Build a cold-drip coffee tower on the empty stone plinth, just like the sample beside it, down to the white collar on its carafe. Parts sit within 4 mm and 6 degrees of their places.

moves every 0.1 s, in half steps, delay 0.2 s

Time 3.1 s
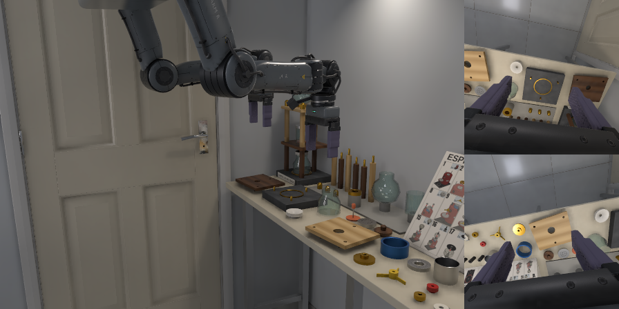C513 R555568542500600500461500592094e492509477 L517559623500600500461500592094e439513578

hold
L490502494501502496500
L475506482505504493500
L455518466505510493500
L442530450504516495500
L433542440503518499500
L432548438500522500500
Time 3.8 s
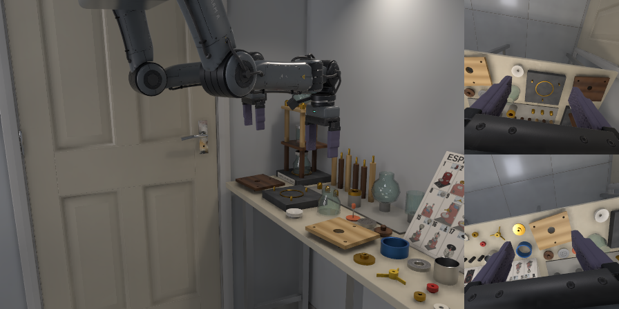C513 R555568542500600500461500592094e492509477 L510562618504600503467499594094e431515573

L432548438500524500500
L432550438499522502500
L432552438499520502500
L433554440499520502500
L432556442499514502500
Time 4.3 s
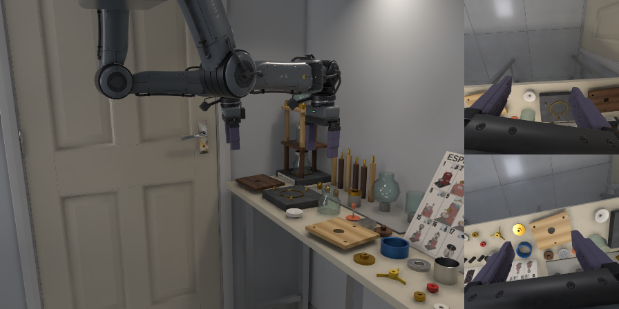C513 R555568542500600500461500592094e492509477 L492575600505600502486498599094e409516561

L433558445499506502500
L434560443499502504500
L434560443499500504500
L435558445499500504500
L436556448497500503500
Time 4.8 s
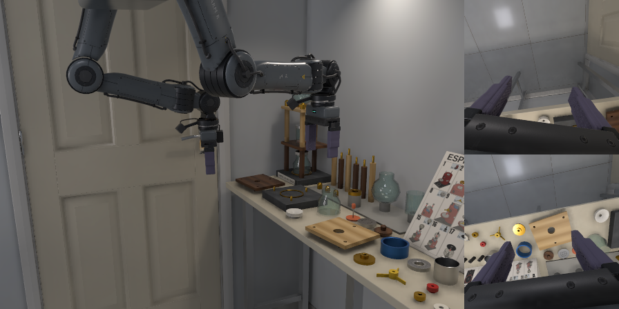C513 R555568542500600500461500592094e492509477 L473591584502600501495499600094e391511555

L447548458
L463536473499500502500
L479520488
hold
L498502499
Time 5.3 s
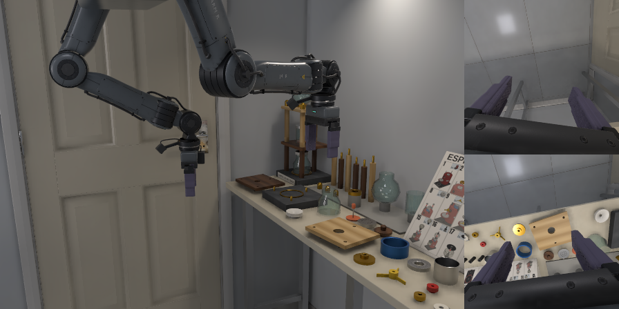C513 R555568542500600500461500592094e492509477 L459604573500600500495500600094e382507553

hold
hold
B501501503
B505505512
B509510523
B513514534
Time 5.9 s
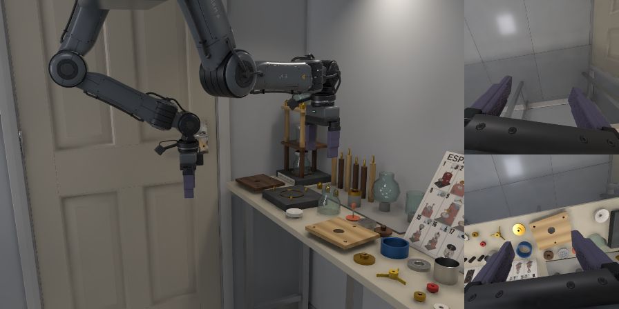C513 R555568542500600500461500592094e492509477 L459604573500600500495500600094e381507553

B517518545
B521522554
B523526562
B525529568
B527531573
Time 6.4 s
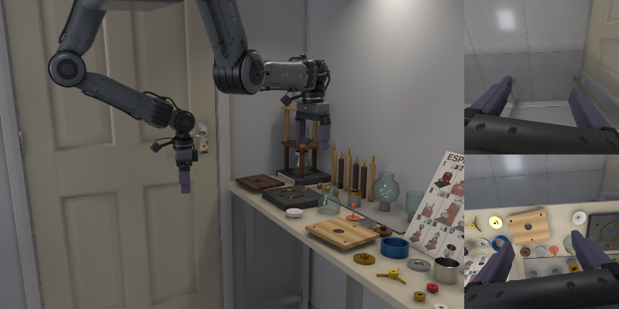C513 R552568570500600500448500586094e499509497 L452604587500600500481500598094e379507555

B528532575
B528533577
B528533576
B527531574
B525529570
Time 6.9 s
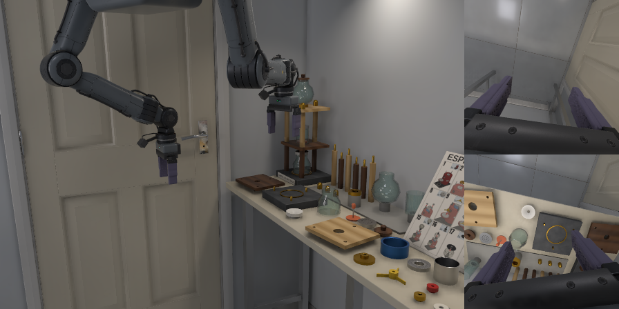C513 R534568622500600500427500568094e504509537 L434604611500600500454500589094e372507560

B523527564
B521524556
B518520548
B515515539
B511511528
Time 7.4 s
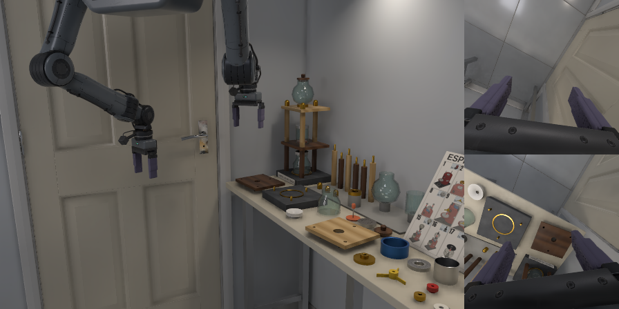C513 R506568664500600500412500547094e498509574 L412604628500600500433500574094e365507563

B506507516
hold
hold
hold
hold
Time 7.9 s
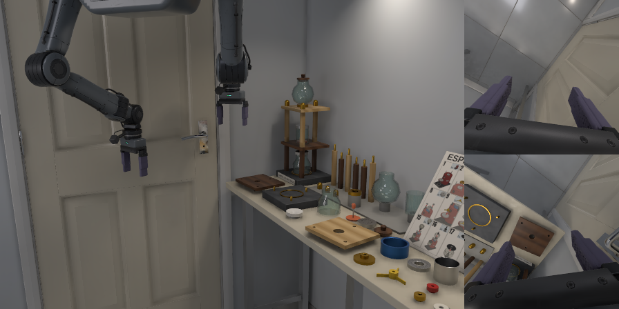C513 R493568677500600500408500539094e494509586 L403604632500600500427500568094e362507563

hold
hold
L500502500
R500508500e500508500 L500508500e500508500
R500518500e500518500 L500516500e500518500
R500528500e500528500 L500526500e500528500
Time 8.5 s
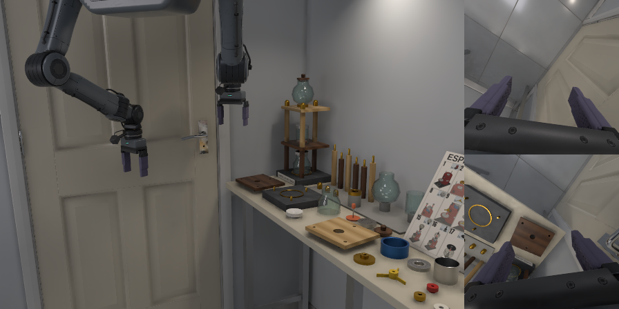C513 R494568676500600500408500539094e494509586 L403604632500600500427500568094e362507563

R500536500e500536500 L500536500e500536500
R500546500e500540500 L500546500e501542503
R500552500e500540500 L500552500e503544503
R500544500e500540500 L500546500e502542501
R500538500e500540500 L500540500e500540500
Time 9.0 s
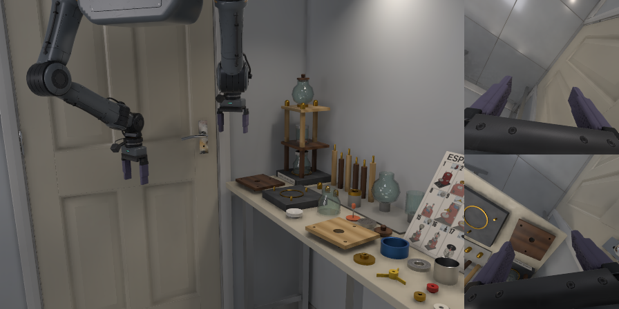C513 R494577676500600500408500539094e494517586 L403613632500600500427500568094e363515563

R500540500e500540500 L500538500e500540500
R500542500e500540500 L500540500e500540500
R500538500e500540500 L501540498e500540500
R500538500e500540500 L501540498e500540500
R500538500e500540500 L500538500e498540499
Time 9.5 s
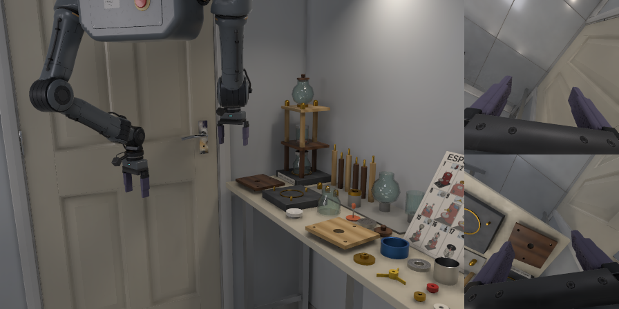C513 R494589676500600500408500539094e494528586 L403625632500600500427500568094e363526564

R500540500e500540500 L500540500e500540500
R500542500e500540500 L500542500e500540500
R500542500e500540500 L500542500e500540500
R500540500e500540500 L500540500e500540500
R500538500e500540500 L498538499e501540498
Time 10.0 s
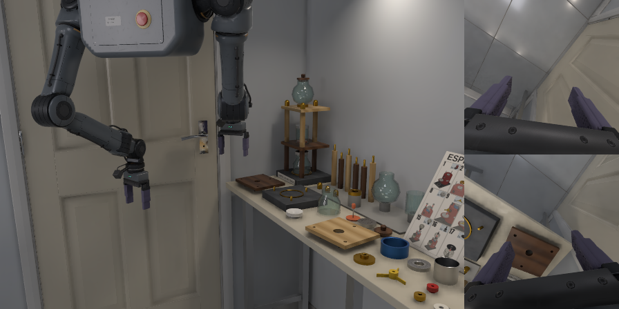C513 R494601676500600500408500539094e494541586 L403637632500600500427500568094e363540564

R500538500e500540500 L500538500e501540498
R500538500e500540500 L500538500e500540500
R500538500e500540500 L500538500e498540499
R500538500e500540500 L500538500e498540499
R500536500e500540500 L500534500e498540499
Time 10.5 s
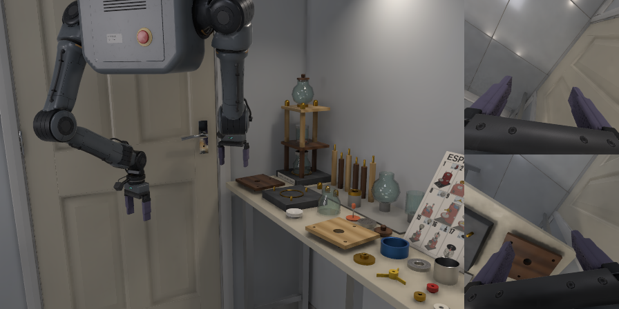C513 R494612676500600500408500539094e494552586 L403648632500600500427500568094e363551563

R500526500e500538500 L500526500e497536497
R500514500e500524500 L500514500e497522497
hold
L499502502
hold
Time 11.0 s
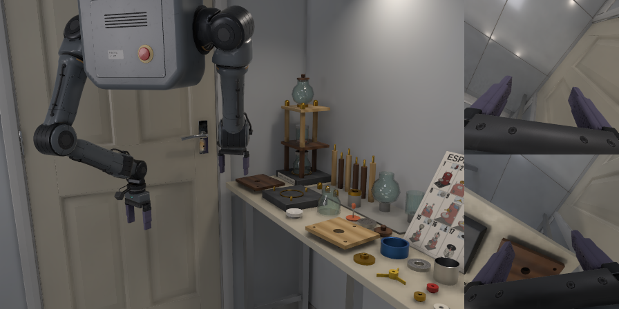C513 R494618676500600500408500539094e494560586 L403655632500600500427500568094e362558563

hold
hold
R517488500
R539474500503502499500
R566462500505508498500
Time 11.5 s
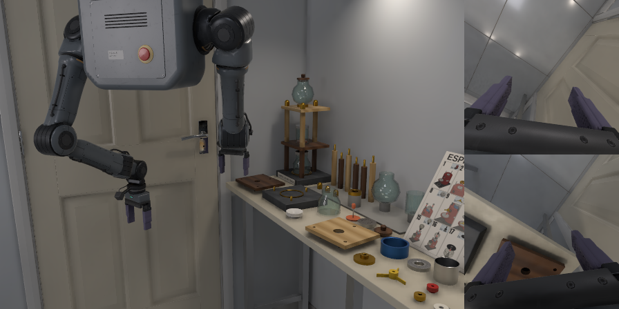C513 R495617676500600500408500539094e495560586 L403655632500600500427500568094e362558563

R589458497508514497460
R601458498511520494460
R604464497514522492460
R608472498514524490460
R609480501514526490460
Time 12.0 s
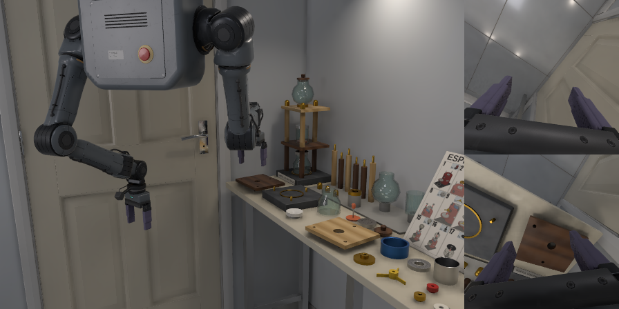C513 R516607676504600507413500550082e500561583 L403655632500600500427500568094e362558563

R611484502515528489472
R613486502514530486500
R613486500514530486500
R613486500514528486500
R613486500513528483500
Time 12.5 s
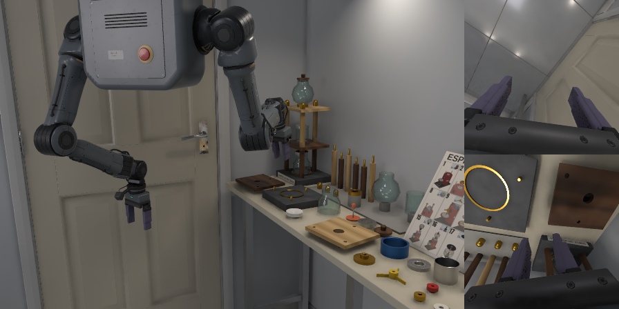C513 R546602676518597518429500570032e511560580 L403655632500600500427500568094e362558563

R613486502513526483500
R613488500510526485500
R611490500508524486500
R609492501507522488500
R603496501507518488500
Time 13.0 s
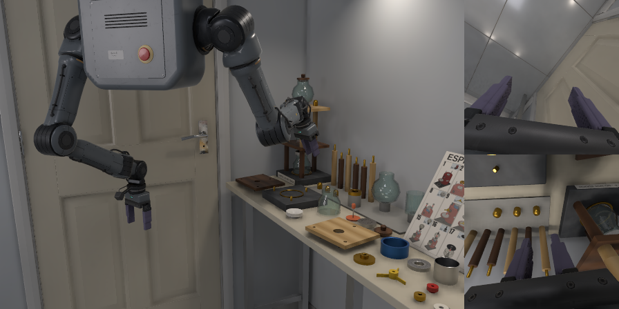C513 R577599676536591521449500586032e525556580 L403655632500600500427500568094e362558563

R577504501505512491500
R549510501502508494500
R520508503
R504502501
hold
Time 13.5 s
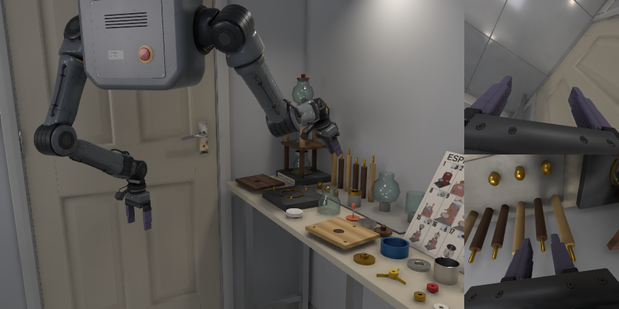C513 R598599677546587519461500592032e533550584 L403655632500600500427500568094e362558563

hold
hold
hold
R509518504
R521536508
R524542509
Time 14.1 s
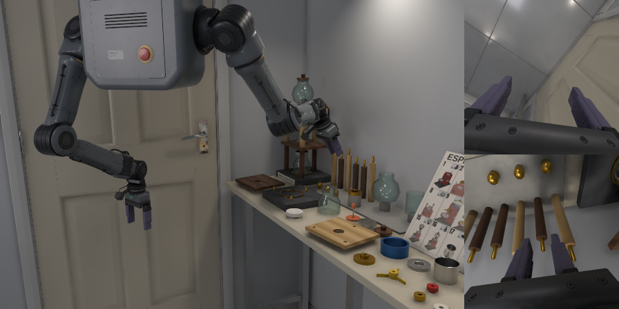C513 R599600677546587519461500592032e534549585 L403655632500600500427500568094e362558563

R524542509
R520538510
R514530508
R509516504 L500500500
hold
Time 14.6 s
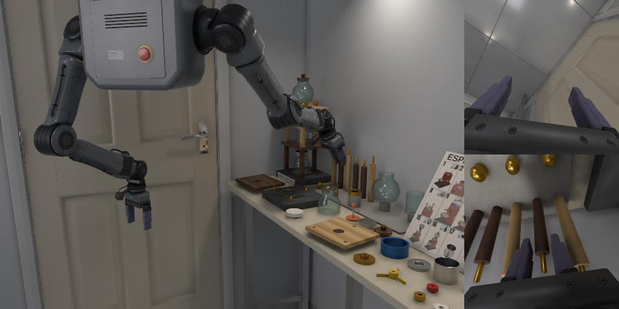C513 R605611679546587519461500592032e535544593 L403655632500600500427500568094e362558563

hold
R500500500500500500468
hold
hold
hold
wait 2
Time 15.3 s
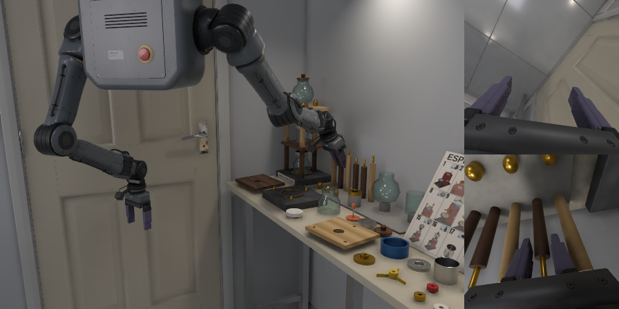C513 R606612679546587519461500592027e535543593 L403655632500600500427500568094e362558563

hold
hold
R500482500
R498462499
R491452495500498500500
R478452490500494500500
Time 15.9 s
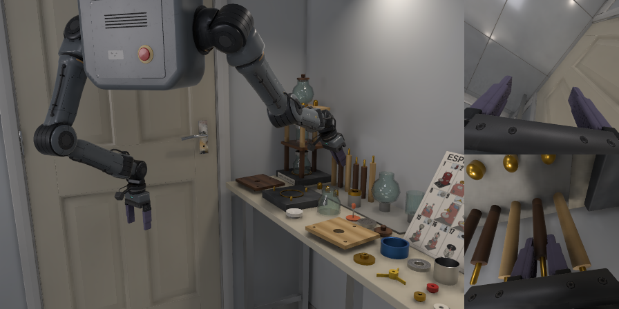C513 R606609679546587519461500592021e535544593 L403655632500600500427500568094e362558563

R454450476500488500500
R433452464500482500500
R420466452500480500500
R416478446500480500500
R413492441500480500500
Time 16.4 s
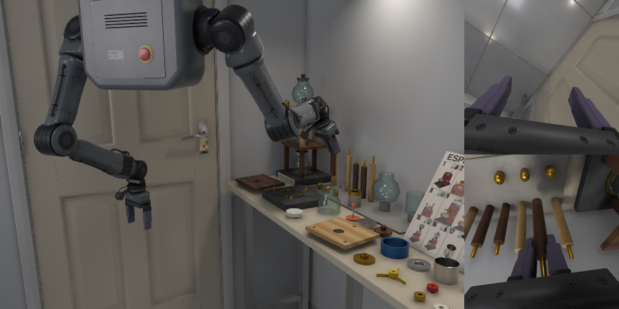C513 R594596673544586525451500587021e532552580 L403655632500600500427500568094e362558563

R412504439500482500500
R418514439499488502500
R429520445
R452526464
R473526481
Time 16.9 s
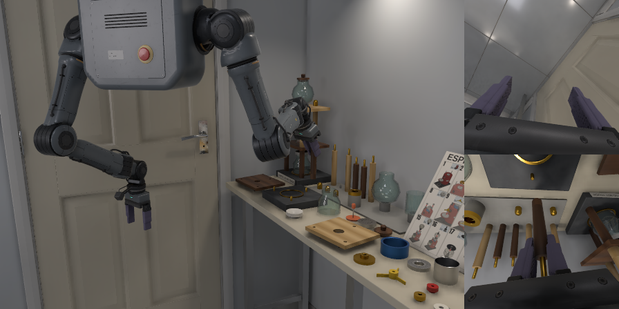C513 R571595657539587531439500579021e521563557 L403655632500600500427500568094e362558563

R490516492
hold
R500500500
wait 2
R500504500
R500510500
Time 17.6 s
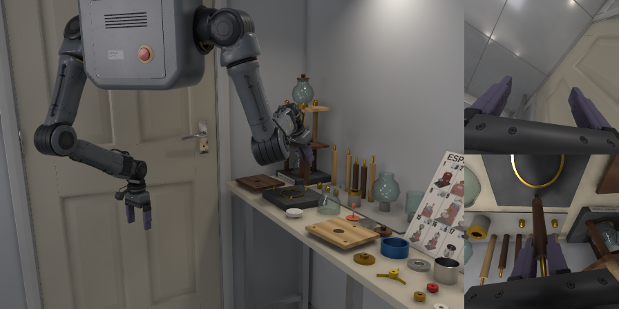C513 R565600653539587531439500579021e520563549 L403655632500600500427500568094e362558563

R500512500
R502510501
R502510501
R500510500
R498512499
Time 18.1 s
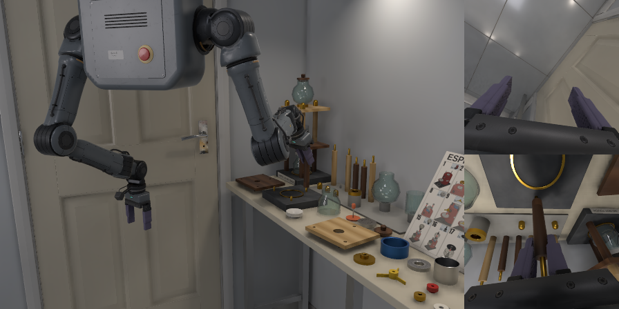C513 R566602653539587531439500579021e520564549 L403655632500600500427500568094e362558563

R500512500
R500510500
R500510500
R500512500
R500510500
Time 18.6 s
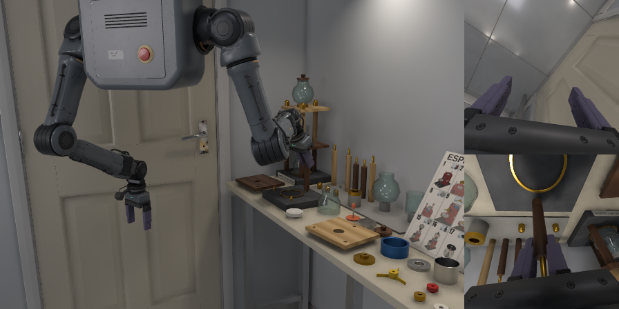C513 R566605653539587531439500579021e520564549 L403655632500600500427500568094e362558563

hold
R500502500
hold
hold
R500502500501500498513
hold
